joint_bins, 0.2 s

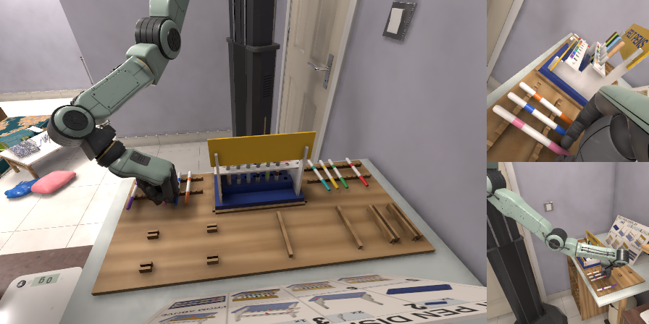R joints -40 38 41 37 -93 -118, 429 445 40, 0 8 -100, -89 44 4, 3, tips 19 40 149, 21 72 150, 7 53 90, -13 49 79. Torso joints 788. Base. Camera 453 913 489, -39 -68 -62, -86 51 -1

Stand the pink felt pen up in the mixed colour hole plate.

128 129 125 128 129 127 6 128 128 128 128 128 128 128 128 128 128 128 128 128 128 128 128
